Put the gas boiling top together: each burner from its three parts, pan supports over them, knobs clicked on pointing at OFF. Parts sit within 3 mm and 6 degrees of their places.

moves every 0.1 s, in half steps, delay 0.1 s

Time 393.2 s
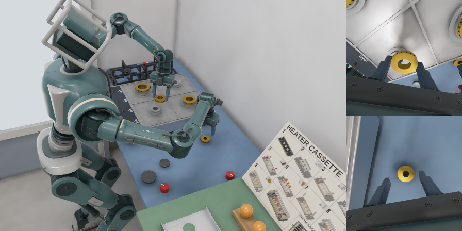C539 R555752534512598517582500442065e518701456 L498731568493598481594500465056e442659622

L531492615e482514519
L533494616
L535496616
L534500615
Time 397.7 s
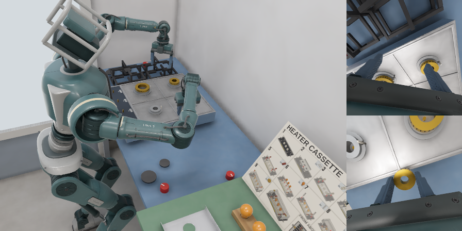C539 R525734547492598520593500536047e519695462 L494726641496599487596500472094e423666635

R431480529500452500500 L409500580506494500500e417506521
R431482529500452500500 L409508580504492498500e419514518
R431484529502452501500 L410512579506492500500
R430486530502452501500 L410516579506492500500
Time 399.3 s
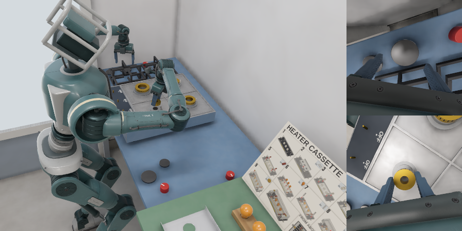C539 R491731561481598508536500593047e515694484 L438754691500600500599500489094e383681642

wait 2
R500510500496500489500 L500522503502500501500
R498522499493500481500 L502544507
R498524499492500478500 L500550506
R501520498494500482500 L500542503
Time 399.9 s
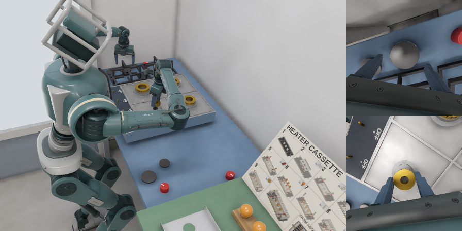C539 R491734560487599505536500593047e515693486 L438759692500600501599500489094e385682642

R501516498496500489500 L500530500
R497514500 L500518500500500500472
R493510502 L499508502
R492504504500500503500 L500504500
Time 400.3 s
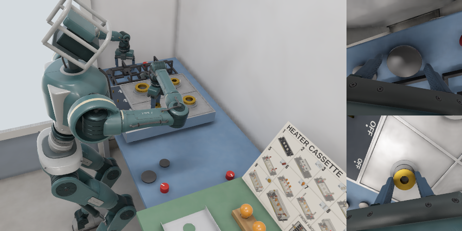C539 R491738560496600502537499593047e514693488 L438766692500600500599500489094e388683642

R495502503504500511500
R500504500507500519500
R504506498509500521500
R504506498507500516500
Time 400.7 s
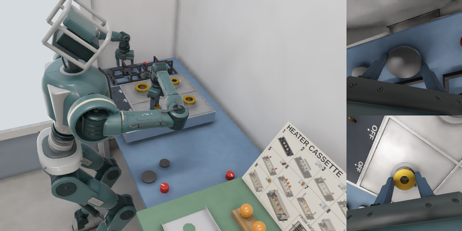C539 R490739561489599505536500593047e515695486 L438766692500600500599500489077e388684642

R504502498504500508500
hold
hold
R500502500500500500512 L500484500
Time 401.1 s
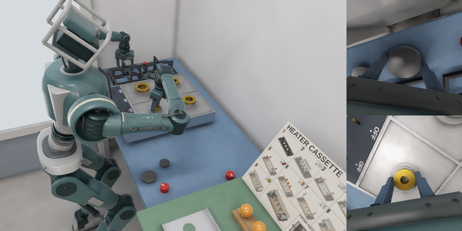C539 R491739560481598508536499593047e515698483 L438766692500600500599500489077e388683642

R500500500 L500462500
L503424500
R500496500 L501392498
R500496500 L501374498
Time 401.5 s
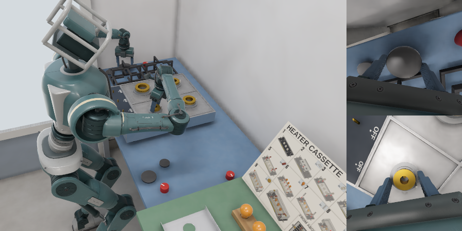C539 R491739561481598508536500593059e515698483 L438758692500600500599500489077e385682642

R500492500 L505376491
R501480498 L518398457
R502468491500500500505 L531424419
R507466461 L541452393
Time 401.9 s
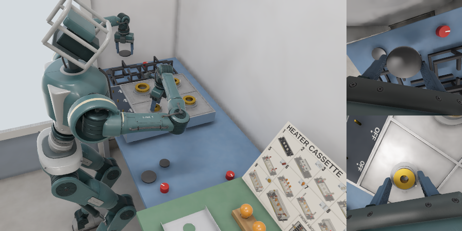C539 R491737561481598508536499593059e515697483 L440734689500600501599500490077e380679641

R514470425 L546472384
R520490402 L547484380
R522510390 L548490378
R522528387499500502500 L546496377
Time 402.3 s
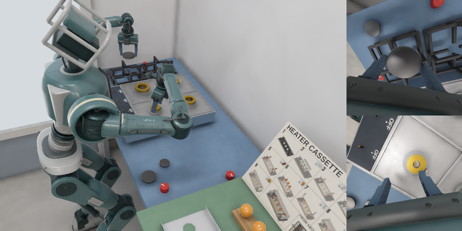C539 R494732547482598508536499593064e518695471 L448727666500600501599500490077e377679640

R520532389 L546500377e526480503
R521538392 L546502377
R521540392 L548502378
R521542392 L548506378
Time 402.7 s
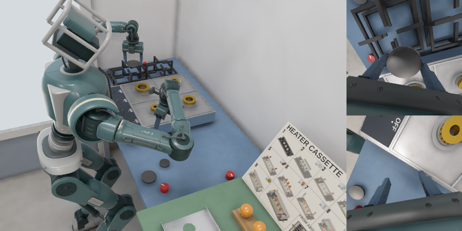C539 R498738524481598508537499593064e517698446 L458727641500600502599500490077e382676641

R521542395 L547508380
R520544399 L545508381500500500500
R519542406499500502500 L542508389e585470493
R514532428 L531506416e566472490
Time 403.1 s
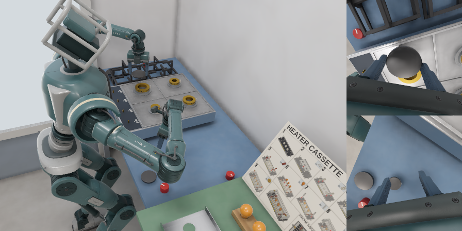C539 R502747502481598508536499593064e508699423 L467729616500600502599500490077e396671642

R507520454 L520504446
R504508480 L509502474
R502502494
hold
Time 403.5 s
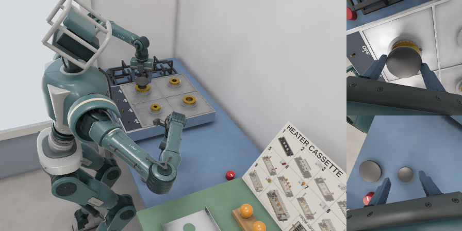C539 R505752491480598508536500593064e502698413 L472731603500600502599500489077e407667640

hold
R500524500 L502508504506500500500
R502548501 L504520508510500498500
R500556500 L502522507511500499500
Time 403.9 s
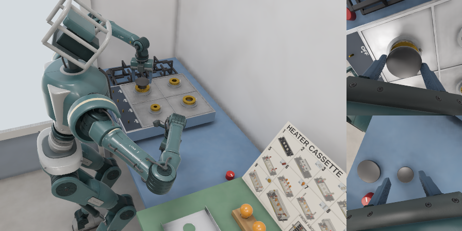C539 R505755491480598508537500593064e502699413 L472732603500600504599500489077e407667640

R500546500 L500518506508500499500
R500530500 L499514502506500500500
R499518502500498500472 L498512499
R500510500 L500506494
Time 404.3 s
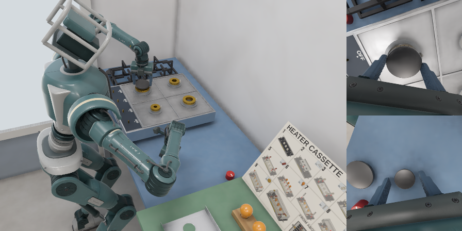C539 R505764491480598508536500593063e501702414 L472736604501600509599500489077e409668640

L499502492
L501502493494500500500
L501504498489500501500
L500506503486500501500
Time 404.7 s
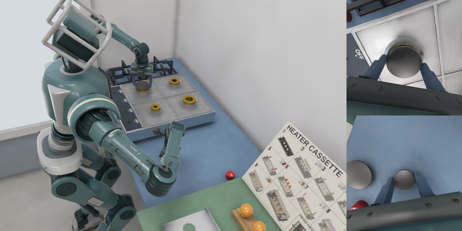C539 R505765491480598507536500593047e501703414 L472738603501600507599500489077e409669640

L502506504489500501500
hold
hold
hold
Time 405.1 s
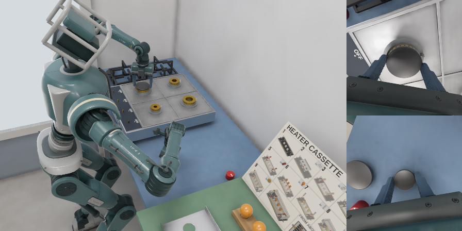C539 R505765491480598507536500593047e501703414 L473739603500600500599500489077e407671641

R500488500 L500502500500500500512
R499474504 L500500500
R498452521
R494440542 L500498500
R488438561 L500496500
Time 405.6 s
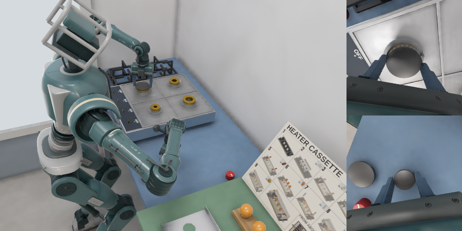C539 R505760493480598508536500593047e502702415 L473739603500600500599500489077e407671641

R485444571e543492567 L499492502
R485452576 L497480503
R484458581 L492464509500500500485
R483462582 L472454536
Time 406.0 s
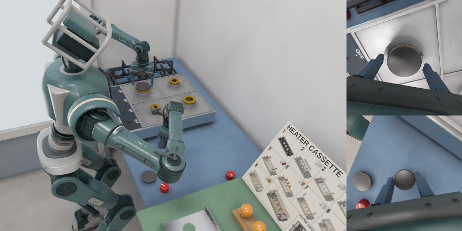C539 R502748507480598507536500593047e511700428 L472736604500600500599500490089e407670641

R483462582 L448454568
R483464585 L431468591
R482468587 L425482601499502502500
R482470587 L422496604
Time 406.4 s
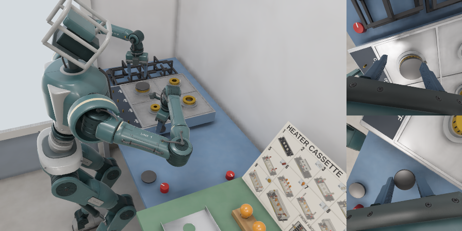C539 R498740524480598507536500593047e517700447 L463728616501600500599499490074e391672642

R483470585 L422502604500500500500
R483472585 L421506606
R483474585 L421510606
R483476585 L421516606
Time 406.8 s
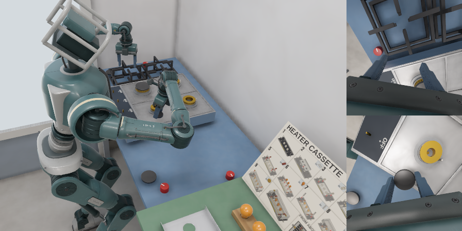C539 R494734543480598507536501593047e518697467 L447727639501600500599499489074e371682639

R484478578 L422518607e454530477
R488484558 L424522606e464528480
R492490538 L422526604e473522485
R497494519 L424534603e481512489
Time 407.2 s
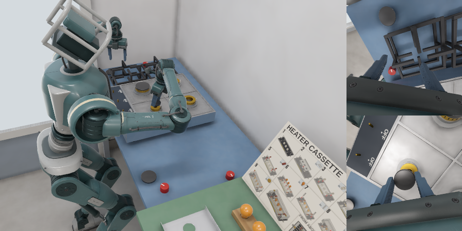C539 R491729558480598507536501593047e516694483 L430730661500600499599499489074e360688634

L430548595e488508492
L453574565
L477596530
L492584509
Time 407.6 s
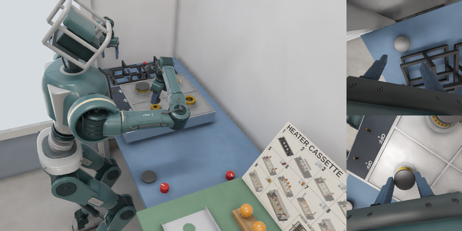C539 R491729561480598507536500593047e515693485 L417741679500600499599500489074e357690632

L500556503
L502528501
hold
hold
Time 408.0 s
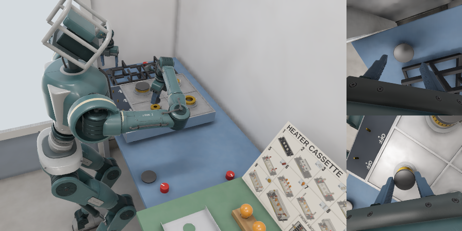C539 R491729561480598507536500593047e515693485 L416754680500600500599500489074e358689633

hold
hold
R501514498498500490500 L499522502
R501526498494500482500 L496544505
R498528499493500481500 L498550506
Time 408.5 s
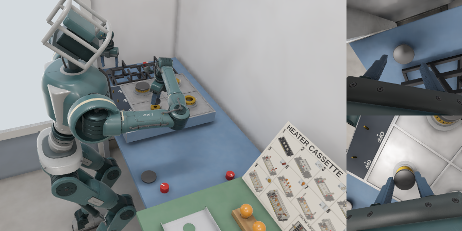C539 R491731560485599506536500593047e515693485 L416757681500600500599500489074e358689633

R501522498494500482500 L499542504
R501518498 L499528502
R500514500 L498516499501500498472
R493508502 L500508500
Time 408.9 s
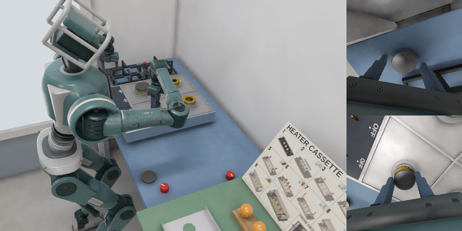C539 R491735560494600503536499593047e514692487 L415765681500600500599500489074e360688634

R492504504 L500504500500500500500
R493504502502500510500 L500502500
R500504500507500519500
R504504498508500522500
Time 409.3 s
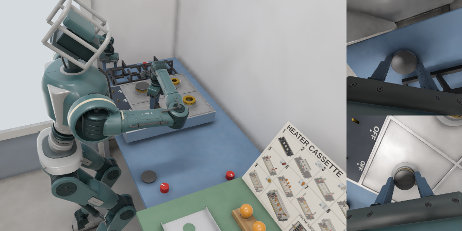C539 R490737561490599504536500593047e514694487 L415765681500600500599500489057e360688634

R504506498507500516500
R503504500
hold
hold
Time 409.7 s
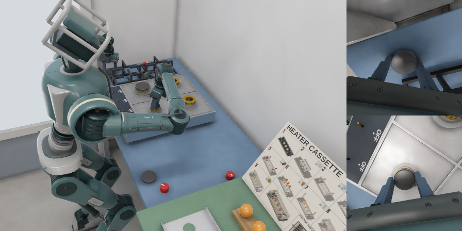C539 R490737561480598508536499593047e515697483 L415765681500600500599500489056e360688634

R501502498500500500512 L500484500
L500460500
R500500500 L503424500500504500500
R500498500 L504394498500506500500
R500496500 L515382492500508500500
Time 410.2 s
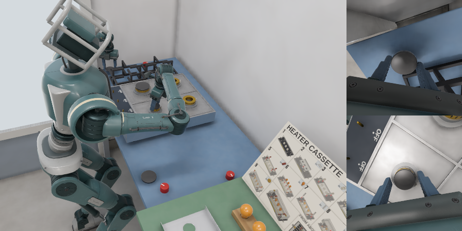C539 R491737561480598508536499593059e515697483 L415757681500600500599500488056e358689633

R501492498 L534386482500508500500
R500478497 L565408463500508500500
R499468489499500502525 L591434448500506500500
R499466455502500504500 L606458440499506502500
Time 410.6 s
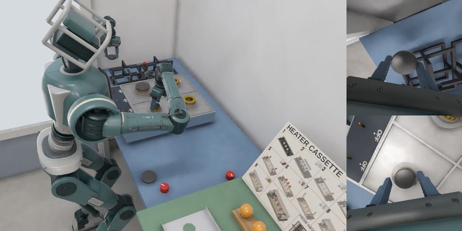C539 R490735560480598508536499593059e515696483 L422735677500600500599500483056e360687634

R498474415503502505500 L611472437499508502500
R498492388502500507500 L614480434500508500500
R494510380501500508500 L612484435501506498500
R494522377501500508500 L612490435498506499500e586462515
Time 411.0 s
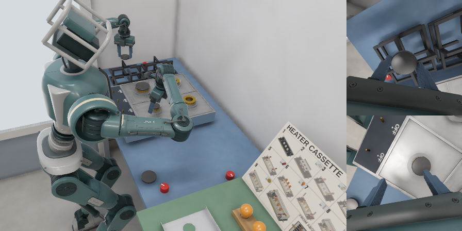C539 R490730545477597510536499593084e518696469 L445728664499600500598501478056e374681640

R495528378502500507500 L612492435498506499500
R495532378502500507500 L611494437501508498500
R494534380501500508500 L611500437501508498500
R493534381501500508500 L611500437500506500500
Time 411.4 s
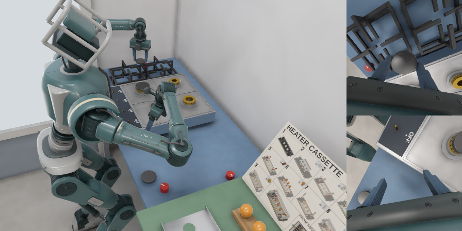C539 R489735520472595512537499593084e515701441 L469727650499600500596501473056e393674642

R496536381502500507500 L611502437500506500500
R496540381502500507500 L612504435501506498500
R494540383501498508500 L612506435501508498500e612488464
R495538388501498508500 L608506440500508500500
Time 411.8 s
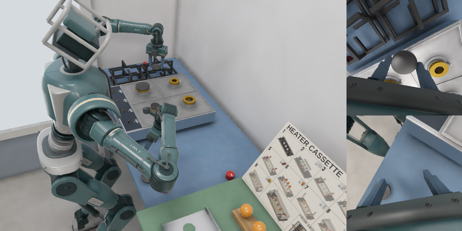C539 R488743495467594514537499593084e501699413 L493728636499600500595501469056e417671638

R497536395502500507500 L602506445500506500500
R497528419 L577506458500504497500
R499518449500500503500 L549504473
R498510477 L521500491501502498500
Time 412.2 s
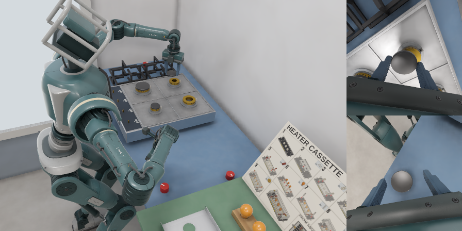C539 R487751474463592515536499593084e484689395 L513730623499600499593501464056e438671629

hold
L499498502500500500500
R500498500
hold
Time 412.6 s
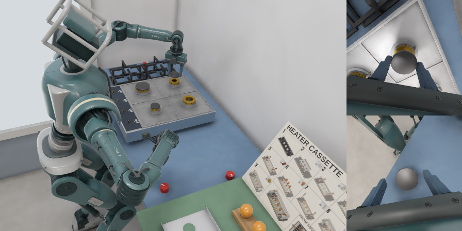C539 R487752471462591515536500593084e482688394 L516730622500600500593500464056e440671627

hold
hold
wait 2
R503526500 L500514500508500496500
R503550500 L500526500518500491500
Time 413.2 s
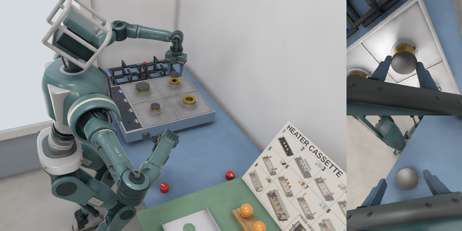C539 R487752471462591515536500593084e482688394 L516730622500600500593500464056e440671627

R500556500 L502528501521500491500
R500546500 L502520501516500493500
R500532500 L500516500
R500520500500500500472 L498512499503500500500
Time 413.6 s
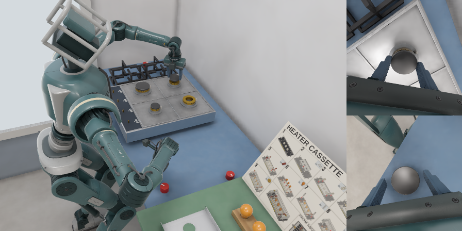C539 R487763471462591515536500593084e483691395 L516736622506599513593500464056e439672628

R501510498 L498508496
L496504492
R500502500 L497504495489500504500
L500504500481500507500
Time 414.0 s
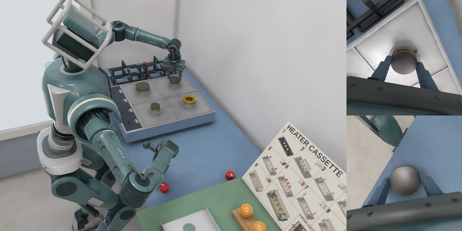C539 R488765471462591515536500593067e484692395 L515738621505599513593500463056e439672628

L500506503479500509500
L503506503485500506500
L503504503490500502500
hold
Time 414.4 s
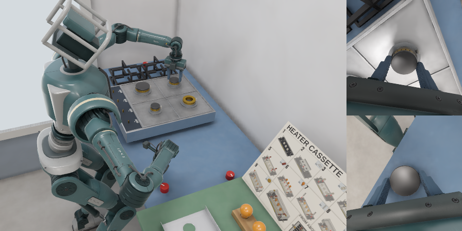C539 R488765471462591515536500593067e484692396 L516739622500600499593499464056e440675628

hold
R500484503500504500500 L500502503502500501512
R504466514500512500500
R518446544500526500500 L500500503
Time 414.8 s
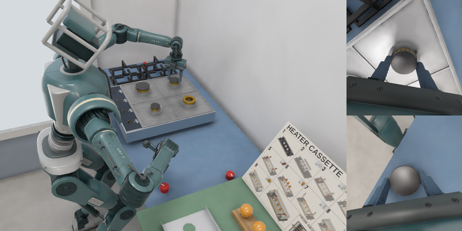C539 R488763471462591515538500592067e484692395 L516739622500600499593500464061e440675628

R532436574500540500500
R542440599500550500500 L500496500
R546450610500552500500e563528556 L500492500
R548458614501554498500 L498480499498498499500
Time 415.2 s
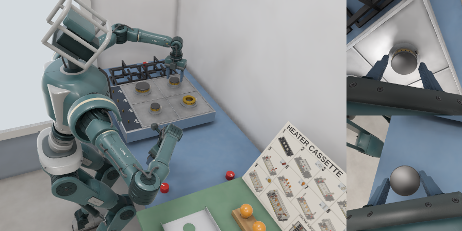C539 R494751488468591526564501577067e489695400 L516738622500600499593500464068e441675628

R549460615501554498500 L493466502498494499461
R549464615502554501500 L464454514496484502500
R551466616502554501500 L432452524493474502500e439474535
R551468616501554498500 L409462533492468501500e410476545
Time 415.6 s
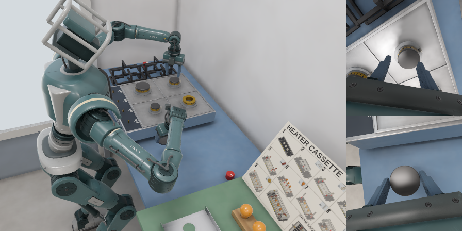C539 R505743512480591536588501547067e503700416 L511731624499600497596500471053e437673629

R551470616501554498500 L397476536490468502500
R552474615500554500500 L392490537490466502500
R554474613500554500500 L393498540490466502500
R554474613500554497500 L390502541490466502500
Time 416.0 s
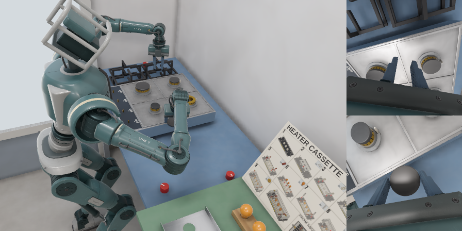C539 R516737536495591540600501510067e514702437 L490726632501600491600499495029e416670638

R552476615500554497500 L391504539490466502500
R552478612501554498500 L394508539492466501500
R552478612501554498500 L396512540491468498500
R553478608501552498500 L397512539491468498500
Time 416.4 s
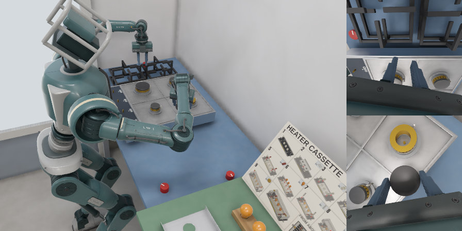C539 R526732560511591539596500471067e518700462 L467727641504599485598499520029e393675642

R547480600501548498500 L405512535490470499500
R537486573501538498500 L430510527494478500500
R525492548500526497500 L456506518497486500500
R514496520 L478502508
